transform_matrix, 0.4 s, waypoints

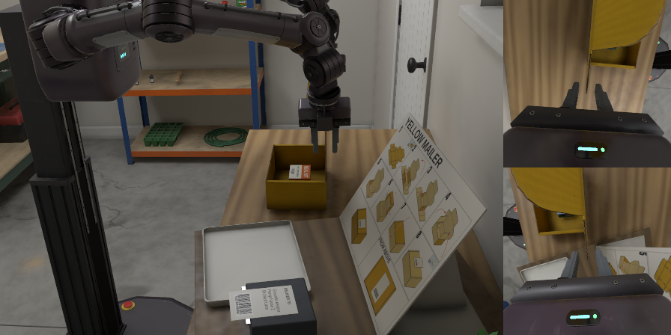R 635 -162 200, 2 24 -97, 100 1 2, 32. L 634 165 200, 3 -24 -97, -100 -1 -3, 30. Base. Camera 640 -1331 728, -14 89 -44, 99 12 -5
right matrix: -0.015 1.000 0.021 0.635 0.970 0.010 0.241 -0.162 0.241 0.024 -0.970 0.200; gripper: 0.032
left matrix: 0.000 -1.000 0.027 0.634 -0.971 -0.006 -0.239 0.165 0.239 -0.026 -0.971 0.200; gripper: 0.030
base: 0.000 0.000 0.000

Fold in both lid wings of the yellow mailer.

right matrix: 0.090 0.995 0.051 0.629 0.966 -0.100 0.237 -0.155 0.241 0.028 -0.970 0.177; gripper: 0.000
left matrix: 0.107 -0.993 0.052 0.629 -0.964 -0.117 -0.240 0.158 0.244 -0.025 -0.969 0.176; gripper: 0.000
